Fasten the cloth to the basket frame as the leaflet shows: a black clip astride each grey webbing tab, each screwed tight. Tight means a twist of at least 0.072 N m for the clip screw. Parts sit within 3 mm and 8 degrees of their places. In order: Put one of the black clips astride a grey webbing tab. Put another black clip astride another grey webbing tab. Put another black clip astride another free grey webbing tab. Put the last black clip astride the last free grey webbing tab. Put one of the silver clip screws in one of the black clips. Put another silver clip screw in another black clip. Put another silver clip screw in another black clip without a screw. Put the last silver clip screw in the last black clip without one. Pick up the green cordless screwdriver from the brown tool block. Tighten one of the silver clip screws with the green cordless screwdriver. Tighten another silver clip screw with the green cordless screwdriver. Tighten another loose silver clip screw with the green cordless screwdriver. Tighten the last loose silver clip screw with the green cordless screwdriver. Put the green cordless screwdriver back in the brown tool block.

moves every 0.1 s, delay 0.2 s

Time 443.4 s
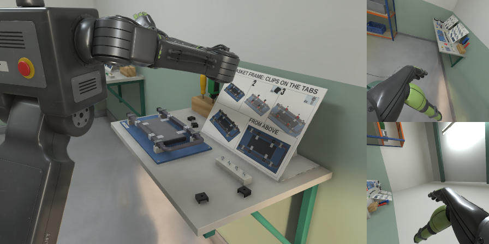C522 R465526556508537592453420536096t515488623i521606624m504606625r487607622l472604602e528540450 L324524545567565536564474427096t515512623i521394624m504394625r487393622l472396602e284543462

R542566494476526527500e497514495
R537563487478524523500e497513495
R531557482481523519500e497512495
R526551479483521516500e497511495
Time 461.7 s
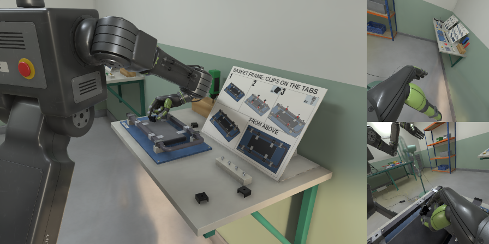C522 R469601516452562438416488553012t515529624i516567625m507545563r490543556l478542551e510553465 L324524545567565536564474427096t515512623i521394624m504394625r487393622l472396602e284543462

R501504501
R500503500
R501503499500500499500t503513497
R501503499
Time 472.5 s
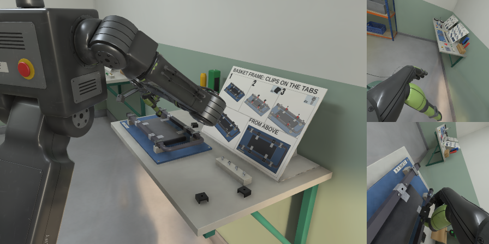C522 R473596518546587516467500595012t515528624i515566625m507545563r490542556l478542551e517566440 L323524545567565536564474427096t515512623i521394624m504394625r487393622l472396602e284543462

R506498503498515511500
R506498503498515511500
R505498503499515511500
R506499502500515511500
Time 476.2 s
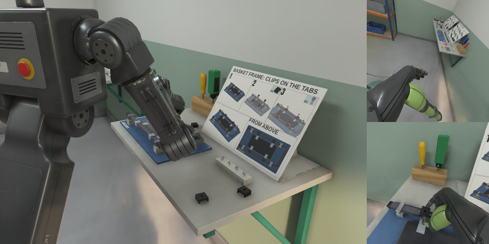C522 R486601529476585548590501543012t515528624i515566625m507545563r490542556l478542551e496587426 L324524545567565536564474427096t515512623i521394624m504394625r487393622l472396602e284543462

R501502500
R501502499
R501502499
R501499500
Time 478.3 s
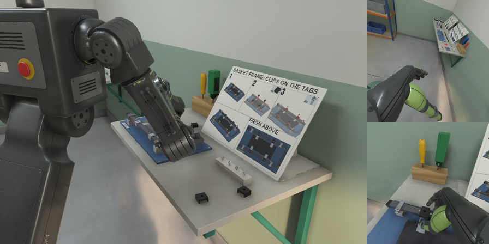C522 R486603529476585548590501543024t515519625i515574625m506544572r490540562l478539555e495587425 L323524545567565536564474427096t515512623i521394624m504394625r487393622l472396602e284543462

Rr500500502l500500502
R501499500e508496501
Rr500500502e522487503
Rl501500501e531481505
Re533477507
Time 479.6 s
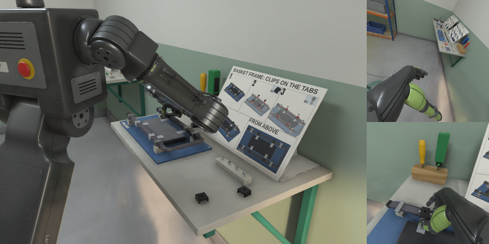C522 R486603529476585548590501543024t515519625i515574625m506544574r491540566l479539559e519567433 L323524545567565536564474427096t515512623i521394624m504394625r487393622l472396602e284543462

hold
R504488499499496499500
R508479499498492498500
R515481499496487498500
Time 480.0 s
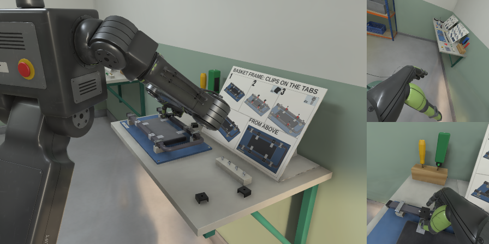C522 R486601529475585546589501545024t515519625i515574625m506544574r491540566l479539559e521565433 L323524545567565536564474427096t515512623i521394624m504394625r487393622l472396602e284543462

R520488498495484497500e520473491
R520493498495482496500
R517496498495482495500
R515497499495483495500
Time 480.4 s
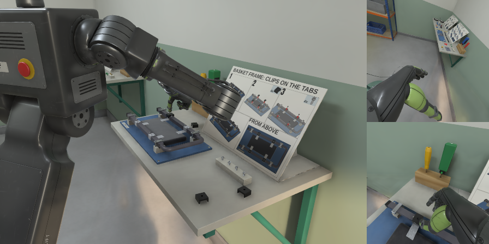C522 R492596528471589536580501561024t515519625i515574625m506544574r491540566l479539559e526558431 L324524545567565536564474427096t515512623i521394624m504394625r487393622l472396602e284543462

R514496499495483495500
R513497499496482494500
R512497499496482494500
R511497499497483494500
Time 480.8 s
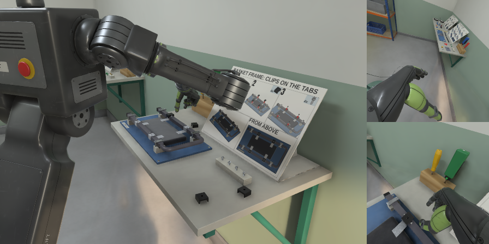C522 R498595527471593522561501579024t515519625i515574625m506544574r491540566l479539559e531550428 L324524545567565536564474427096t515512623i521394624m504394625r487393622l472396602e284543462

R511497499497483493500
R511498498498482493500
R510499498498482493500
R511500498498482492500
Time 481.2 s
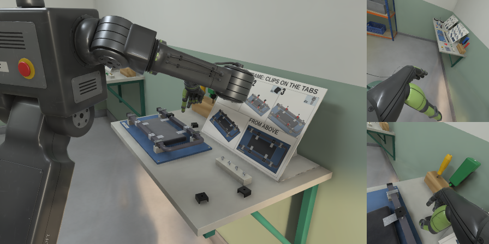C522 R503595527476597510539500592024t515519625i515574625m506544574r491540566l479539559e534545428 L324524545567565536564474427096t515512623i521394624m504394625r487393622l472396602e284543462

R512501499499483492500
R511504498499483493500
R511507498500482493500
R509512498501482493500
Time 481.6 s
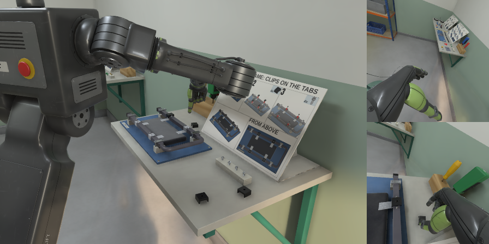C522 R508595526485599503513499599024t515519625i515574625m506544574r491540566l479539559e535541428 L324524545567565536564474427096t515512623i521394624m504394625r487393622l472396602e284543462

R507517498501483493500
R503521499501484493500
R502521499501487494500
R501514499501492497500e499501503
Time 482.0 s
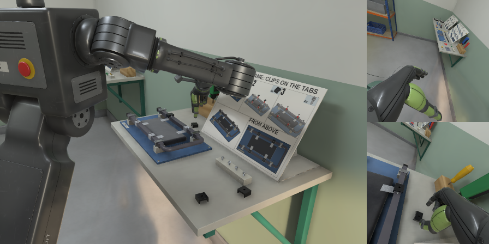C522 R512601526495600501487499599024t515519625i515574625m506544574r491540566l479539559e535541429 L324524545567565536564474427096t515512623i521394624m504394625r487393622l472396602e284543462

R500504499
hold
hold
hold
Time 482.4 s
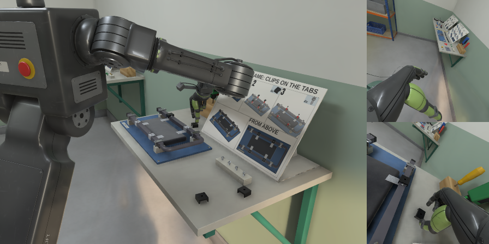C522 R512607526499600501477498597024t515519625i515574625m506544574r491540566l479539559e534542430 L324524545567565536564474427096t515512623i521394624m504394625r487393622l472396602e284543462

hold
R500499499
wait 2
R499503498
R499508498499500499500
R499510498
R499510498
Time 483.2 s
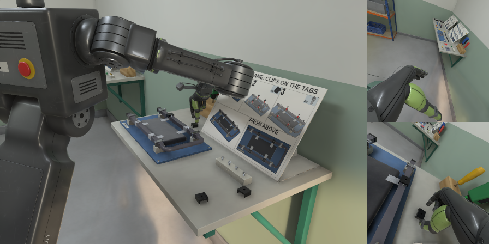C522 R512607526499600501478498597024t515519625i515574625m506544574r491540566l479539559e534542430 L324524545567565536564474427096t515512623i521394624m504394625r487393622l472396602e284543462

R500508498500501500500
R500505499
R500503499
R500501499
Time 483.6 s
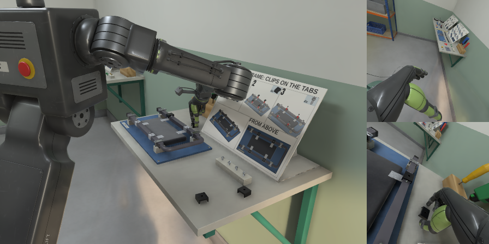C522 R512611525500600500478500598024t515519625i515574625m506544574r491540566l479539559e533544431 L324524545567565536564474427096t515512623i521394624m504394625r487393622l472396602e284543462

hold
hold
Rt500506500i500496500
hold
Rt500505500i500496500
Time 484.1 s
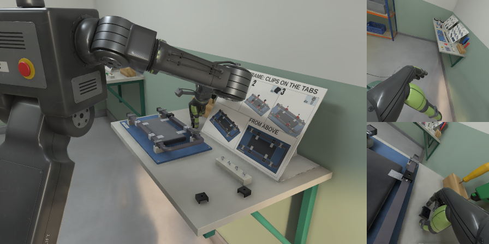C522 R512612525500600500478500598023t515520625i515573625m506544574r491540566l479539559e533545431 L324524545567565536564474427096t515512623i521394624m504394625r487393622l472396602e284543462

Rt500505500i500496500
Rt500504500i500496500
Rt500504500i500496500
Rt499500500i500501500
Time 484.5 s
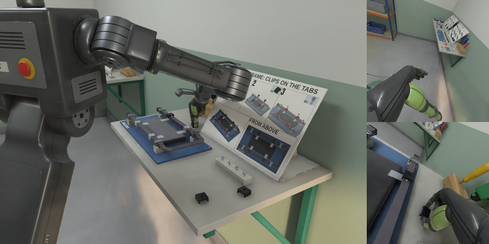C522 R511612526500600500478500598014t515527625i515569625m506544574r491540566l479539559e533545431 L324524545567565536564474427096t515512623i521394624m504394625r487393622l472396602e284543462

Rt500505499i500495499r500501499
Rt501511497i501490498m500500497r500500497l500500498
Rt502514496i502486497
Ri502487496m500500497r500500497l501500497
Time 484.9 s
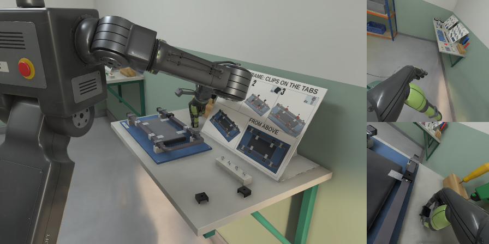C522 R511612526500600500478500598012t515529624i515567625m506544573r491540565l479539559e533545431 L324524545567565536564474427096t515512623i521394624m504394625r487393622l472396602e284543462

Rt501514496i502486496m500500497r500500497
Rm500500497l501500498
Rm500500497r499500497l500500498
Rm500500497l500500498
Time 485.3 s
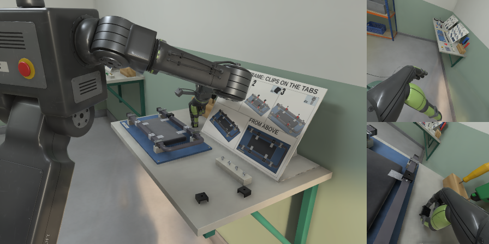C522 R512612526500600500478500598011t516529624i516567625m506544569r491540562l480539556e533545431 L324524545567565536564474427096t515512623i521394624m504394625r487393622l472396602e284543462

R500491499500498500500m500500497r500500497l500500498
R500477499500494500500
R496466498500489500500m500500497r500501498l500501498
R490461496500485500500
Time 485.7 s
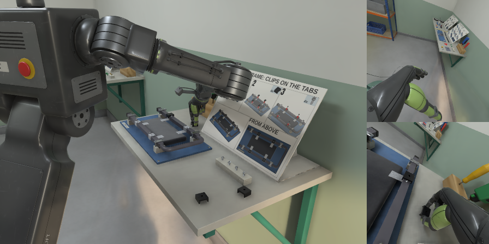C522 R511610525500600500476500597011t515529624i516567625m506544566r490539559l479539553e533544431 L324524545567565536564474427096t515512623i521394624m504394625r487393622l472396602e284543462

R484465495500482500500
R480475494500481500500m500501499r500501499l500501499
R479483494500480500500
R479489494500480500500
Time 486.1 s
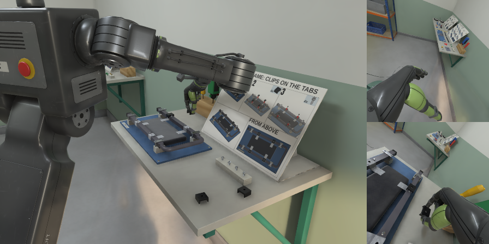C522 R505595524500600500451500587011t515529624i516567625m506544563r490541557l479541552e535538431 L324524545567565536564474427096t515512623i521394624m504394625r487393622l472396602e284543462

R479493494500481501500r499501499l500501499
R480496494500481501500
R482497495500481500500
R482497495500481500500t502514496r500502500
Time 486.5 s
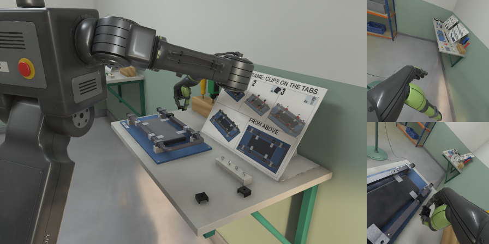C522 R497592522500600501431500572011t515529624i516567625m506545563r490542556l478542551e534539433 L324524545567565536564474427096t515512623i521394624m504394625r487393622l472396602e284543462

R482498495500481500500e496500512
R482499495500481500500e496499513
R483499495500481500500
R483499494500481500500
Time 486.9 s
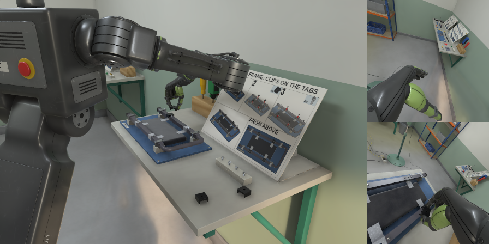C522 R489591520500600501413500550011t516529624i516567625m506545563r490543556l478542550e533540438 L324524545567565536564474427096t515512623i521394624m504394625r487393622l472396602e284543462

R483499495500481500500
R483499495500481500500
R482500494500481500500
R481500494500481500500
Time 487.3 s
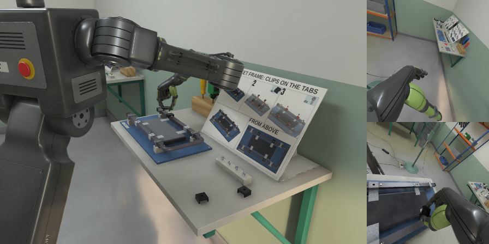C522 R481591518500600501402500520011t516529624i516567625m506545563r490543556l478542550e529541446 L324524545567565536564474427096t515512623i521394624m504394625r487393622l472396602e284543462

R481500494500481500500
R480499494500481500500
R477500493500481500500
R473500493500481500500
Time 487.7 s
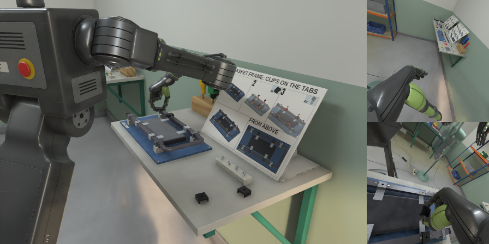C522 R474591516500600501400500495011t516529624i516567625m506545563r490543556l478542550e526542451 L324524546567565536564474427096t515512623i521394624m504394625r487393622l472396602e284543462

R469502492500482500500
R465505491500482500500e483503520
R469510491500484501500e484504517
R479516493500488501500
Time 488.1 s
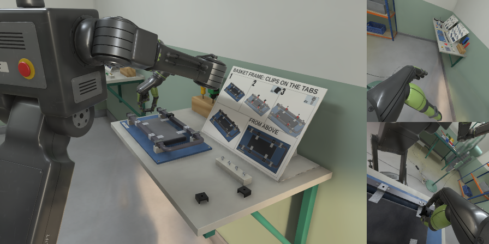C522 R461592513500600501405500467011t516529624i516567625m506545563r490543556l478542550e520544459 L324524545567565536564474427096t515512623i521394624m504394625r487393622l472396602e284543462

R490515496500493500500
R496507498
hold
hold
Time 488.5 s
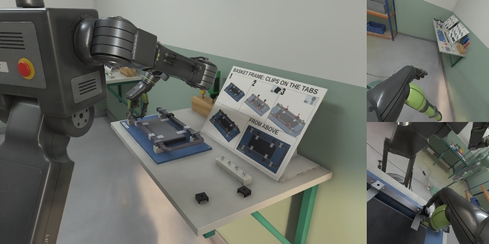C522 R453598512499600501412500453011t516529624i516567625m506545563r490543556l478542550e514546465 L324524545567565536564474427096t515512623i521394624m504394625r487393622l472396602e284543462

hold
R501500498
R500502498500499500500
R500504498
R500505498500499500500
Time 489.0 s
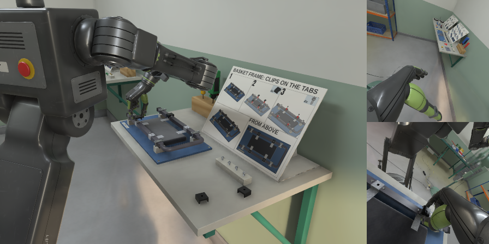C522 R453598511499600501412500453011t516529624i516567625m506545563r490543556l478542550e514546465 L324524545567565536564474427096t515512623i521394624m504394625r487393622l472396602e284543462

R500505499
R500505499
R501504499
R501503499
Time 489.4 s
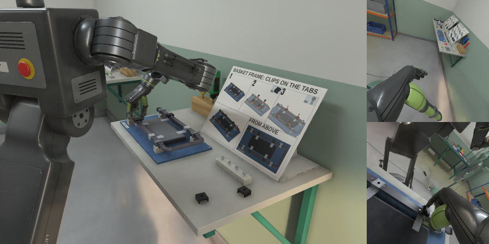C522 R452601511499600501412500452011t516529624i516567625m506545563r490543556l478542550e513547465 L324524545567565536564474427096t515512623i521394624m504394625r487393622l472396602e284543462

R501502499
R500502499
R500502499
hold
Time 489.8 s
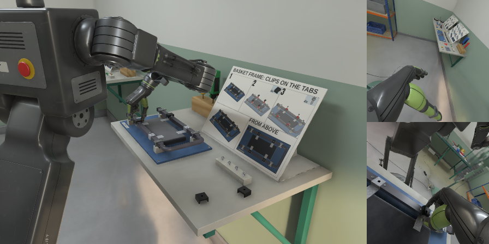C522 R453602511499600501412500452011t516529624i516567625m506545563r490543556l478542550e513548465 L324524545567565536564474427096t515512623i521394624m504394625r487393622l472396602e284543462

R501502498
R501499499
hold
hold
hold
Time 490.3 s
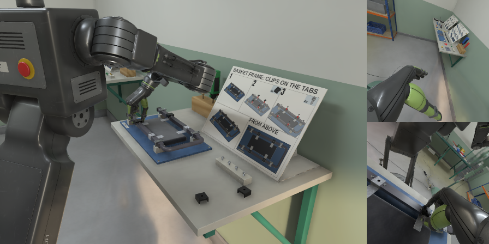C522 R453603511499600501412500452011t516529624i516567625m506545563r490543556l478542550e513548465 L324524545567565536564474427096t515512623i521394624m504394625r487393622l472396602e284543462

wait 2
Rt501509498i501491498
Rt500502500i500498500
Rt500498500i500502500
Rt500497500i500503500
Rt500492500i500506500m500500501r500499501l500500501
Rt500492500i500507500m500499506r500498503l500498504
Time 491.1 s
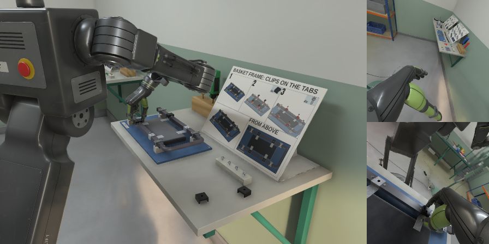C522 R453603511499600501412500452013t516528625i515568625m506545563r490543556l478542550e513548465 L324524545567565536564474427096t515512623i521394624m504394625r487393622l472396602e284543462

R500499498i500503500m500498507r500496505l501497504
Rt499498500m500499507r500498506l500499503
Rm500500506r500500504l500500502
Rr500501503l500500502
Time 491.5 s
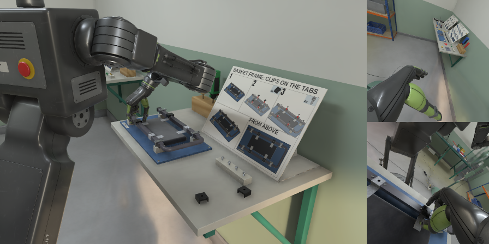C522 R453603511499600501412500452024t516520624i516574625m506543569r490540560l478540554e513549465 L324524545567565536564474427096t515512623i521394624m504394625r487393622l472396602e284543462

Rr500500502
Rr500500502l501500502
Rm500500501r500500502
R502496498l500500502
R505486496501500500500
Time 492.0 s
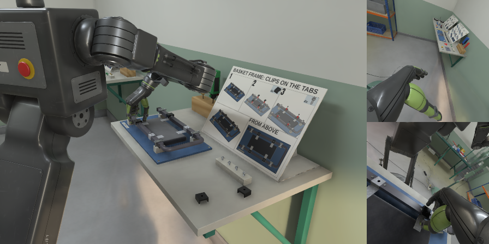C522 R453603511499600501412500452024t515520625i516574625m506543574r490540565l478540557e513549465 L324524545567565536564474427096t515512623i521394624m504394625r487393622l472396602e284543462

R511477491502500500500
R522475479504501499500l501500501
R532478469507501499500
R537483462508501498500
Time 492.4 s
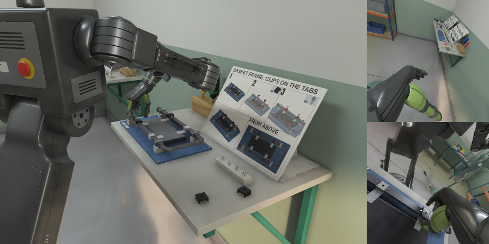C522 R457595507500600504412502452024t515520625i516574625m506543574r490541566l478540559e519545459 L323524546567565536564474427096t515512623i521394624m504394625r487393622l472396602e284543462

R536488459508501498500
R534492458507501497500e528482446
R533494456507502496500
R532496456506502496500
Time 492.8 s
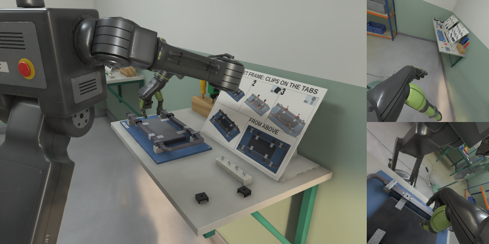C522 R471590493503599515412510454024t515520625i516574625m506543574r490541566l479540559e530541443 L324524545567565536564474427096t515512623i521394624m504394625r487393622l472396602e284543462

R531498454504502496500
R530500453503503495500
R528501453501503495500
R527503452498503495500
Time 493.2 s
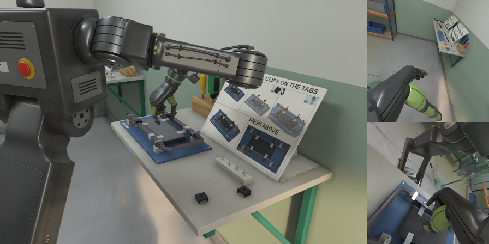C522 R485589474510597523411519458024t515520625i516574625m506543574r490541566l479540559e538532417 L324524545567565536564474427096t515512623i521394624m504394625r487393622l472396602e284543462

R525504452496503496500
R524505452493503496500
R522506453490503497500
R521507453487504498500
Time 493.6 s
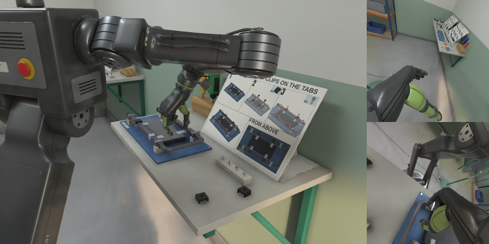C522 R497590451518597519411524462024t515520625i516574625m506543574r490541566l479540559e536518390 L324524545567565536564474427096t515512623i521394624m504394625r487393622l472396602e284543462

R519508453485504499500
R518510452483503501500
R516511452483503502500
R514513453484503503500
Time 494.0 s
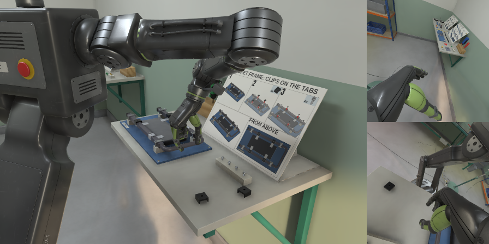C522 R505594429520598497409517462024t515520625i516574625m506543574r490541566l479540559e532510380 L324524545567565536564474427096t515512623i521394624m504394625r487393622l472396602e284543462

R512515453484503503500e497495494
R510517454487503503500e497498496
R508518459490502503500
R505517470493501502500
